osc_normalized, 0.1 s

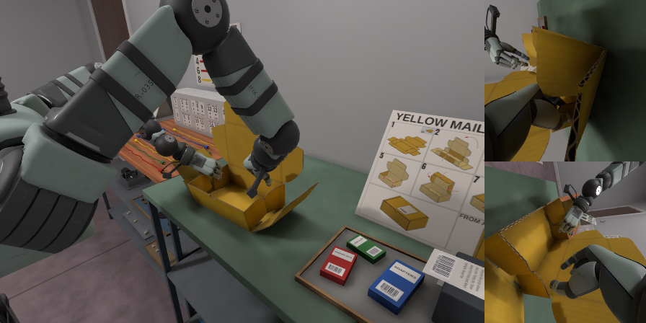R 525 -114 969, 52 9 -85, 4 99 12, 15, tips 13 20 104, 13 59 105, 6 37 62, -8 34 55. L 531 105 894, 68 7 -73, -15 99 -4, 0, tips 6 -36 103, 14 -43 104, 5 -38 52, -8 -36 47. Base. Camera 79 -575 1317, 58 70 -41, 75 -66 -6

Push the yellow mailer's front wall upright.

[-0.038, 0.013, 0.025, 0.048, 0.095, -0.060, 0.60, 0.000, 0.000, 0.000, 0.000, 0.000, 0.000, 0.000, 0.000, 0.000, 0.000, 0.000, 0.000, 0.000, 0.000, 0.000, 0.000, 0.000, 0.000, 0.99, 0.000, 0.000, 0.000, 0.000, 0.000, 0.000, 0.000, 0.000, 0.000, 0.000, 0.000, 0.000, 0.000, 0.000, 0.000]
